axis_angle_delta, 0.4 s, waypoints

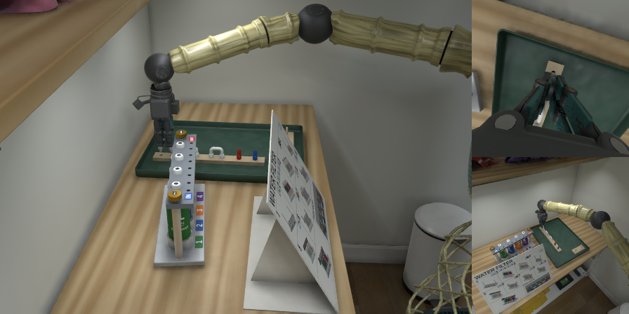R 1004 -329 871, 0 0 -100, -12 -99 0, 9. Base. Camera 815 1047 1557, -2 -88 -48, -100 2 0

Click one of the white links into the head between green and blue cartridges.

position: -1.0 3.7 11.0; rotation: -0.01 0.02 -1.00 13.1; gripper: 0.0
base: 0.0 0.0 0.0
